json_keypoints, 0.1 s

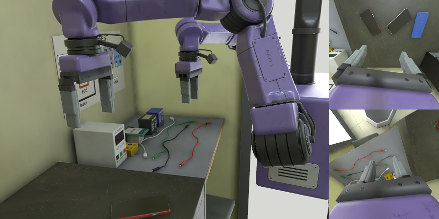R 380 -21 271, 0 0 -100, 9 100 0, 49. L 423 406 339, 0 0 -100, 0 100 0, 94. Base. Camera 23 838 512, 45 -85 -29, -89 -46 -5
{"right": {"points": [380.9, -21.4, 391.0, 377.5, -55.6, 271.1, 383.4, 12.7, 271.0]}, "left": {"points": [422.9, 406.4, 459.4, 423.1, 463.4, 339.4, 423.0, 349.4, 339.4]}, "base": [0.0, 0.0, 0.000]}

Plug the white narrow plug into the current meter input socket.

{"right": {"points": [423.4, -26.8, 348.9, 414.8, -56.0, 229.0, 429.1, 2.0, 228.8]}, "left": {"points": [424.0, 406.2, 459.3, 424.1, 463.3, 339.3, 424.0, 349.3, 339.2]}}
